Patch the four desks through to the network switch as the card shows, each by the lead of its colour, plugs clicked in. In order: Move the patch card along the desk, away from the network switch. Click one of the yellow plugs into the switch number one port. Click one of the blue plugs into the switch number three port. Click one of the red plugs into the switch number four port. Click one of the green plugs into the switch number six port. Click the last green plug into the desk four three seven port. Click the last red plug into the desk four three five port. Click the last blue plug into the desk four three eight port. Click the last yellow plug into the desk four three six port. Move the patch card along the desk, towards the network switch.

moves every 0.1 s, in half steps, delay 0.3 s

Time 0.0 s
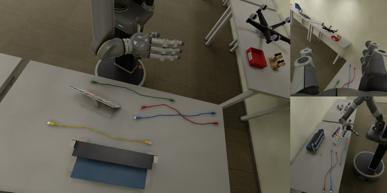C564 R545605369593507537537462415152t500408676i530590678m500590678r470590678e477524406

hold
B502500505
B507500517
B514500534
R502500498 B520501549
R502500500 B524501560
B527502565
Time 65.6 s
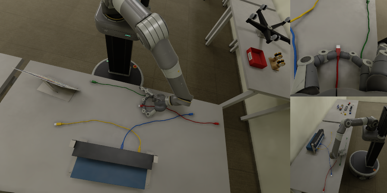C564 R534701325427568505496489599007t500483657i530617664m500513660r470621661e524583354

Rt500517490i500494504m500474483
Ri500493504r500492506
Ri500513491r500510491
Ri500514491r500513488
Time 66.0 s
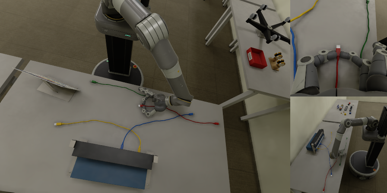C564 R534701325427568505496488599007t500483658i530608670m500513659r470619662e523583354

Ri500515490r500513487
Ri500510492r500506494
Rr500498502
Ri500506495r500497503
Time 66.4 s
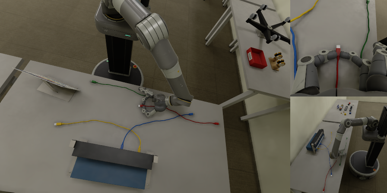C564 R534701325427568505496489599006t500483658i530613667m500513660r470625657e523583354

Ri500505495r500497503
hold
hold
hold
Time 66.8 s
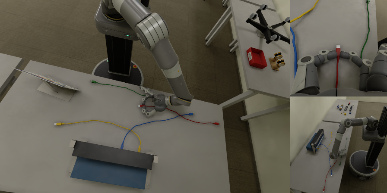C564 R534701325427568504496489599006t500484658i530622660m500513660r470628654e524583354

R492486498
R482470495500496500500
R461466488498490500500
R439472484498486500500
R419478479500480500500e441454491
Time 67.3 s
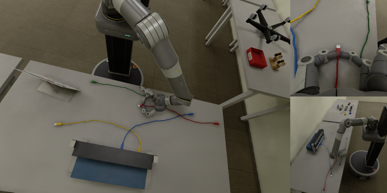C564 R534701325427568504496489599006t500483658i530622659m500513660r470625657e523582354

R406484475498474500500e429454492
R402484474498470500500e428452496
R400482474498470500500e428450502
R398482472496470500500e422452505
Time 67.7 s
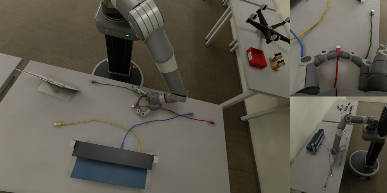C564 R524694321427568497487490599006t500483658i530622659m500513660r470625657e514572353

R402484470496470498500e420458507
R423484456496470498500e428466508
R447486443496468498500e438478508
R480490429498466498500e452492503
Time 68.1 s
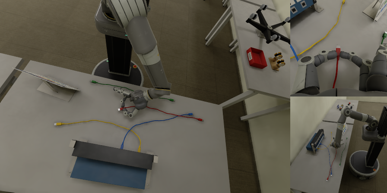C564 R499690314430568477463493592006t500483658i530622659m500513660r470625657e497561353

R505492420498464496500
R517494417498464496500
R517496421498464496500
R514496435498462496500
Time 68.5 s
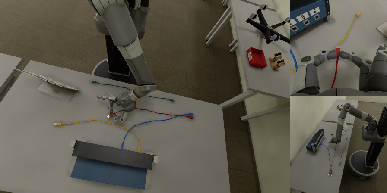C564 R487687301439568460441495581006t500483658i530622659m500513660r470625657e483556354

R511496455498462496500e456500503
R510496467498462498500e454500505
R510498473498464498500
R508500473498464496500
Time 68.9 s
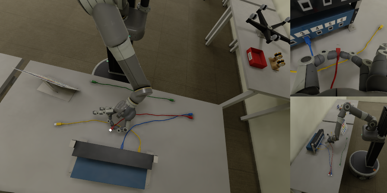C564 R491687284454569444421497561006t500483658i530622659m500513660r470625657e477557354

R506502474500466496500
R504506472500472498500
R502510466500478498500
R500514468500486498500
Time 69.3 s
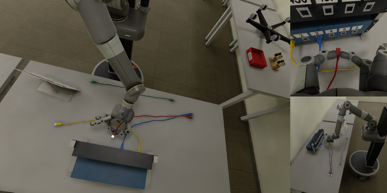C564 R493686277472569433407499537006t500483658i530622659m500513660r470625657e467556355

R496514474
R497508484500498498500
hold
hold
